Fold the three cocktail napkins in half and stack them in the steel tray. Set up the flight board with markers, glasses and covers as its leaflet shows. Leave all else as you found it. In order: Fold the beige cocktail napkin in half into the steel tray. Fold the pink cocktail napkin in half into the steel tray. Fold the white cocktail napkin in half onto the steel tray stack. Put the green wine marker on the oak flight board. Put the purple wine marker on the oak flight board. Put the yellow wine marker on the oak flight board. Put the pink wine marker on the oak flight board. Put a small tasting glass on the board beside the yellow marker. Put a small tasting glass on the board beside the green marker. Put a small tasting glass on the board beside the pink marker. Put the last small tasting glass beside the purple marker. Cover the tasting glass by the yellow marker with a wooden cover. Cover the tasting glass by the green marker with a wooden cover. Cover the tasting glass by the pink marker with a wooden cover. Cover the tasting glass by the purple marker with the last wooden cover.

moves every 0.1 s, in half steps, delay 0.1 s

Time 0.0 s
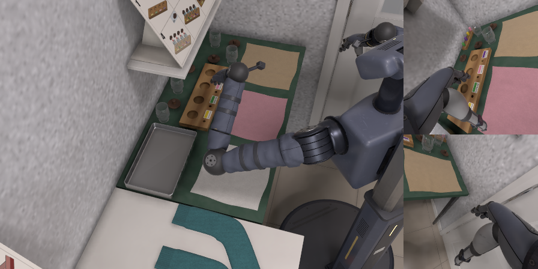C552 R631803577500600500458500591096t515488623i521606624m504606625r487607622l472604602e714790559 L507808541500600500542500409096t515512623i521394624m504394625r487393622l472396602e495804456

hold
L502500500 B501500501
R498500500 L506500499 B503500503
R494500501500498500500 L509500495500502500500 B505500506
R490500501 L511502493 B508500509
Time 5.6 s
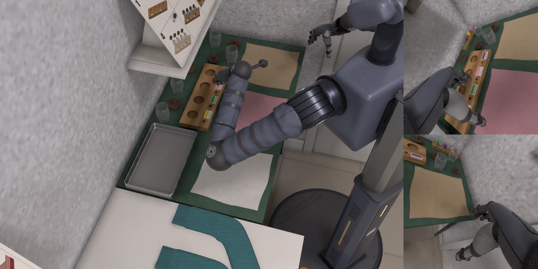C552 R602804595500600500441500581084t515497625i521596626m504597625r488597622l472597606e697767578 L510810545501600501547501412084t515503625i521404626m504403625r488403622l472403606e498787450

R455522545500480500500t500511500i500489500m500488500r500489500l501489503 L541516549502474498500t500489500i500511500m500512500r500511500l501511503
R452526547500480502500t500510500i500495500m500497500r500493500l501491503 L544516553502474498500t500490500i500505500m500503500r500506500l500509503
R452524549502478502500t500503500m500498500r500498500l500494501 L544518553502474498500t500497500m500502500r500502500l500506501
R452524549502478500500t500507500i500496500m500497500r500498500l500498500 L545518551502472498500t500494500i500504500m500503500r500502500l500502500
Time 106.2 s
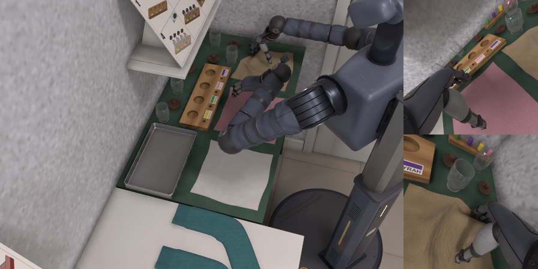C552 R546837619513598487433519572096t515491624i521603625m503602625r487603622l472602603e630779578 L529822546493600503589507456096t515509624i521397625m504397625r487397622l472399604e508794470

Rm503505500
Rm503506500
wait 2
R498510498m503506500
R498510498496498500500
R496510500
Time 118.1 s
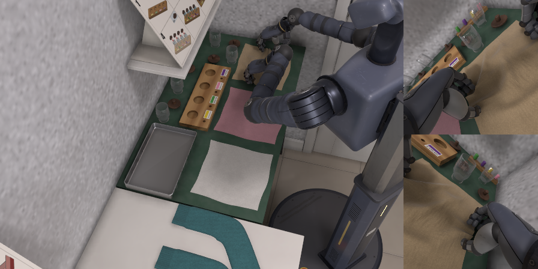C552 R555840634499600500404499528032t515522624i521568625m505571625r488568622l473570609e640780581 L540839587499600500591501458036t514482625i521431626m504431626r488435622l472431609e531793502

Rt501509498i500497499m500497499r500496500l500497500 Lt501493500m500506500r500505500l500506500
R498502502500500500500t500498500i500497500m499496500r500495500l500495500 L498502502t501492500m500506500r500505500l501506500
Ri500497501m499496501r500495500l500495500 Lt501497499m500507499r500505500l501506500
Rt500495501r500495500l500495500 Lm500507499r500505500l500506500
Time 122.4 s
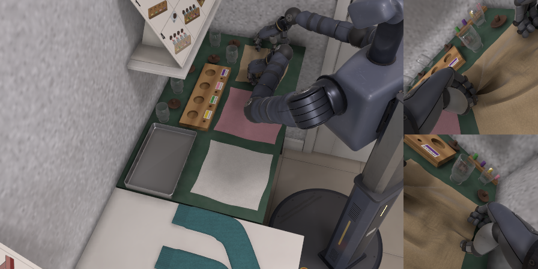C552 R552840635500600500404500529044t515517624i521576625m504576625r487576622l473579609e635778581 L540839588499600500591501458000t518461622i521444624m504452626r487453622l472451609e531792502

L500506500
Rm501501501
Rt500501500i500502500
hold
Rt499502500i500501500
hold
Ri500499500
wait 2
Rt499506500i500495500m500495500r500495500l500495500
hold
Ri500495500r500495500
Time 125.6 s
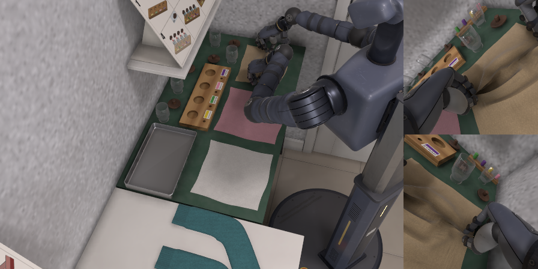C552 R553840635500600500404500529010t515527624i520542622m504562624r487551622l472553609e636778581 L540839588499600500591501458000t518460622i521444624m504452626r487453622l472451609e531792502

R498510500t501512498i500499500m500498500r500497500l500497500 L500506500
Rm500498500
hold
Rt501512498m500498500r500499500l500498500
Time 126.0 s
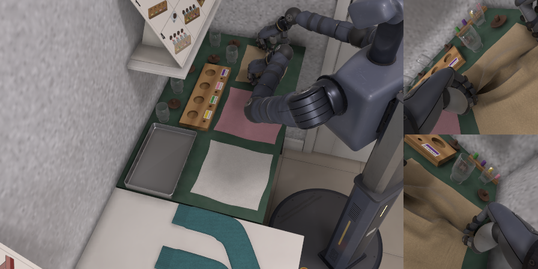C552 R553840635500600500404501529008t515528624i521543623m504560624r487548622l472551609e636778581 L540839587499600500591501458000t518460622i521444624m504452626r487453622l472451609e531793502

hold
L500508500
Rt501512497m500499500
R496510502m500499500
Rt501512497
Rm500499500
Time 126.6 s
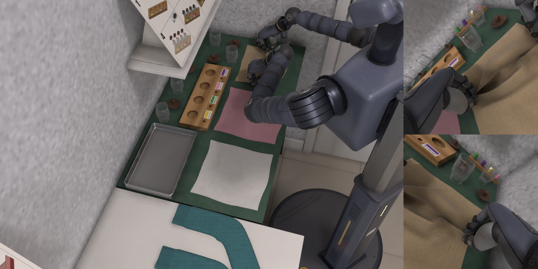C552 R553840635501600500404501529006t515530624i521544623m504557624r487548622l472549609e635778581 L540839587499600500591501458000t518460622i521444624m504452626r487453622l472451609e531793502

R498508500
hold
Rt501512497 L498506500
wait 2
R498506500 L498504500
R498504500 L498502500
R498500500 L498498500
R498494500m500499500 L498494498
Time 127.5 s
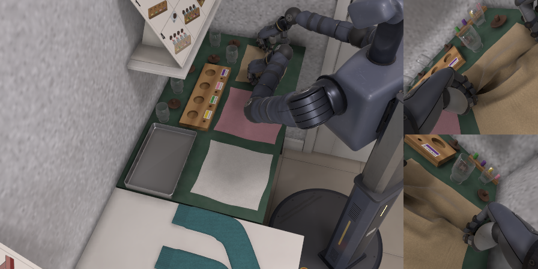C552 R553840635500600500404500529004t515531624i521545624m504556624r487548622l472549609e636779581 L540839588499600500591501458000t518460622i521444624m504453626r487453622l472451609e531793502

R500488500 L498490498
R500482500 L498486498
R502480498502500502500 L500484498502500500500
R502482498502500504500 L500484498502500502500
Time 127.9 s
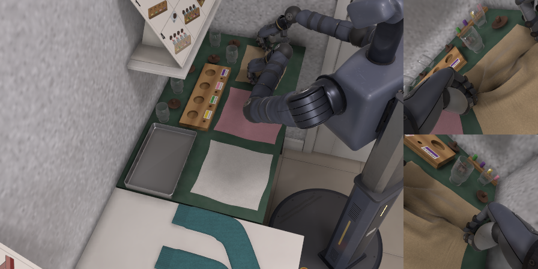C552 R552837635500600500404500529003t514533624i521546624m504555624r487548622l472549609e637778581 L539837587499600500591501458000t517460622i521445624m504453625r487453622l472451609e530792502

R502484498502500504500 L498484496502498504500
R500482498502500504500 L498482496502498504500
R500482498502500504500 L500482496502500504500
R500484498502500504500 L500484496502500504500
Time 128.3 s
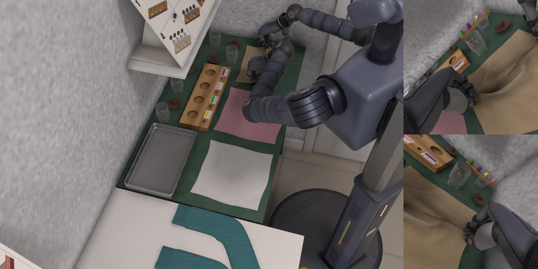C552 R552834635497600501404497529002t514533624i521546624m504555624r487548622l472549609e640779582 L539834587497600501591503459000t517460622i521445624m504453625r487453622l472451609e530792502

R500486498502500504500i499495498 L500486498
R502488498500500504500 L500488498502498502500
R502490498 L498490498
R500494498500500502500 L500494498
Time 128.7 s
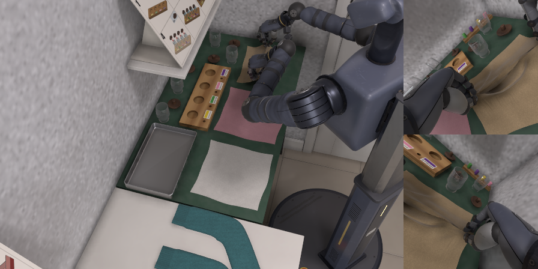C552 R552830635494600502404494529002t514533624i521546624m504555624r487548622l472549609e643779582 L539830586495600502591506460000t518460622i521445624m504453625r487453622l472451609e529792502

L500496500500500502500
hold
L500500500
hold
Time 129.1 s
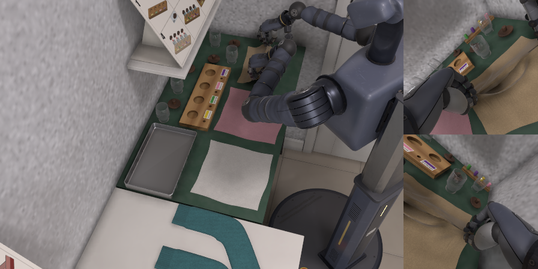C552 R553830634493600502405493529002t514533624i521546624m504555624r487548622l472549609e643779582 L539829586494600502591507460000t518460622i521445624m504453625r487453622l472451609e529791502

R500498500
R500494500 L498496498
R500490498502500502500 L498492498502500502500
R500486498502500504500 L498486498
R500482498502500504500 L500480498502498504500
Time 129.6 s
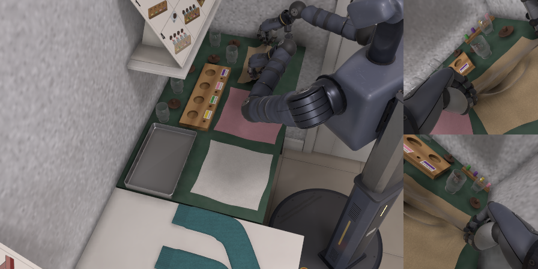C552 R552828634493600502405492529002t514533624i521546624m504555624r487548622l472549609e644779582 L539829586493600503591507460000t518460622i521445624m504453625r487453622l472451609e529791502

R498476498501498506500 L498476498503498506500
R498472498503498506500 L498472496503500506500
R498470498503498506500 L496470496503500506500
R496470496501498508500 L496470496503498508500e489488505
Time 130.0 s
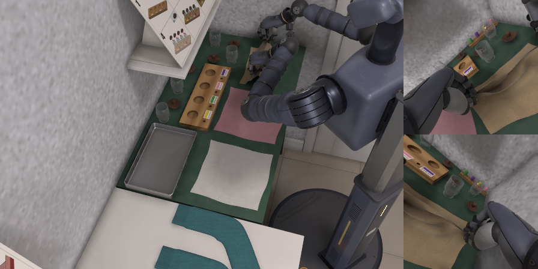C552 R552824634489599504405488528002t514533624i521546624m504555624r487548622l472549609e646779582 L538824585489599505591512461000t517460622i521445624m504453625r487453622l472451609e528791502

R496472496501500508500 L494472495503498508500
R494472497503500508500 L492474495503498508500
R492472497503498510500 L491474495503500508500
R490474497503498510500 L489474495503500508500
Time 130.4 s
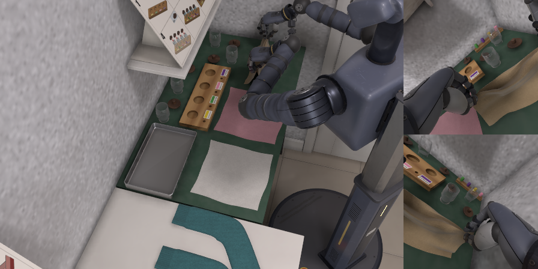C552 R551817633483598505405482527002t514533624i521546624m504555624r487548622l472549609e648779583 L537818584483598507591518462000t517460622i521445624m504453625r487453622l472451609e526789503

R490474497503500510500 L489474495503498508500
R488474497503500510500 L489474495505498511500
R488474497503498510500 L488474497505500511500
R486474496503498510500 L486474496503500510500
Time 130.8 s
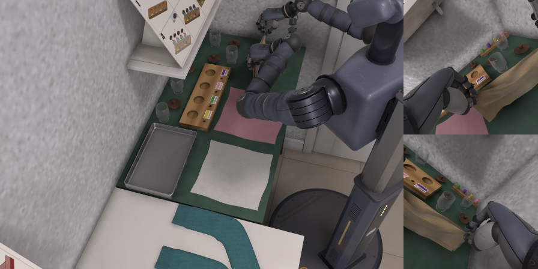C552 R549812633475597507407474526002t514533624i521546624m504555624r487548622l472549609e650780583 L534812584477597510590525463000t517460622i521445624m504453625r487453622l472451609e524787503

R486476496503500510500 L487474494503498510500
R487476494501500508500 L487476494505498511500
R489478495501498508500 L489480495503500508500
R490480497503498508500 L490482497503500506500
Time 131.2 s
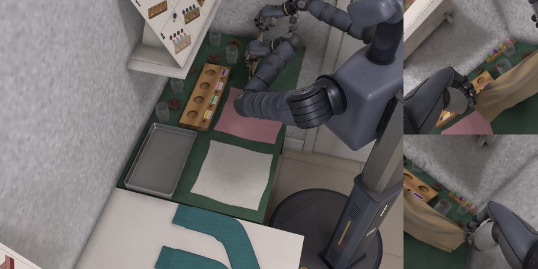C552 R545807632468594509409467525002t514533624i521546624m504555624r487548622l472549609e650780582 L531806583469594513588533465000t517460622i521445624m504453625r487453622l472451609e522786503

R492486499501500506500 L494486499502500504500
R496490500502500504500 L496490500502500504500
hold
L498498498
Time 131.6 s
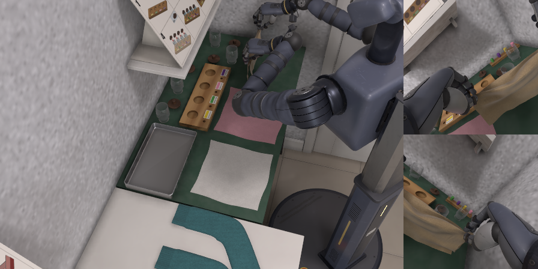C552 R544803632464593510410463524002t514533624i521546624m504555624r487548622l472549609e649780582 L529803582466593514586537465000t517460622i521445624m504453625r487453622l472451609e521785503

hold
hold
hold
hold
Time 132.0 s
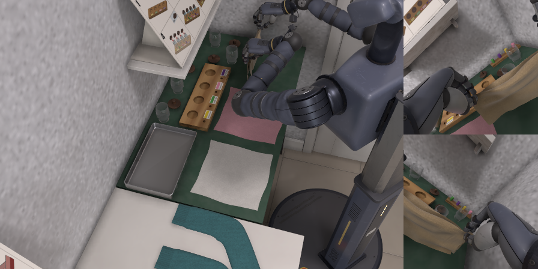C552 R544803632464593510410462523002t514533624i521546624m504555624r487548622l472549609e650780582 L529803582465593514586538466000t517460622i521445624m504453625r487453622l472451609e520784503

hold
hold
hold
R502498496500502500500 L500500500500502500500
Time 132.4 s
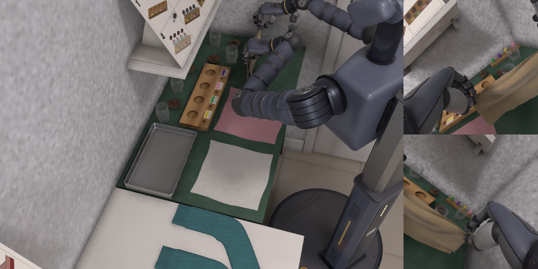C552 R544803632464593510410462523002t514533624i521546624m504555624r487548622l472549609e650780582 L529803582465593514586538466000t517460622i521445624m504453625r487453622l472451609e520785503

R509498493500506500500 L500500500500504500500
R515500490500508502500 L498498498500508502500
R519498488500512502500 L498498496502510502500e481494490
R524496485500514502500 L498498496502514502500
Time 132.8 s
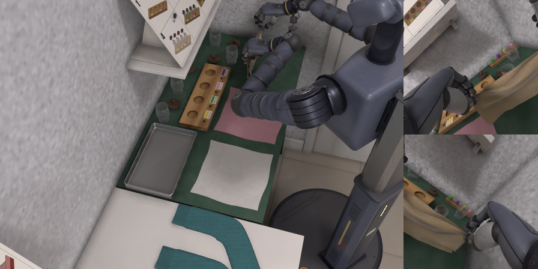C552 R545803631464592511411462527002t514533624i521546624m504555624r487548622l472549609e652781581 L529803582465593515585538463000t517460622i521445624m504453625r487453622l472451609e519785502

R528498481500516502500e537514490 L496498496502516502500
R530498481502518502500 L496496496502518502500
R528498481502518502500 L498496496500518502500
R527498479500518502500 L498498496500518502500
